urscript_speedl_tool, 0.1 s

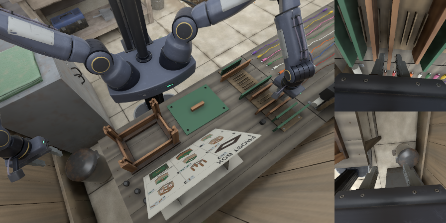R -493 576 122, 0 100 0, -84 0 -54, 56. L 507 701 443, 28 94 19, -54 -1 84, 24. Base. Camera 777, -8 88 46, 100 9 0

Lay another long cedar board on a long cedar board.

speedl(in_tool([0.000, 0.000, 0.000, 0.00, 0.00, 0.00]), a=5) # right
rq_move(124) # right
speedl(in_tool([0.037, -0.003, 0.092, 0.00, 0.00, 0.00]), a=5) # left
rq_move(198) # left
set_base([0.000, 0.000, 0.00])
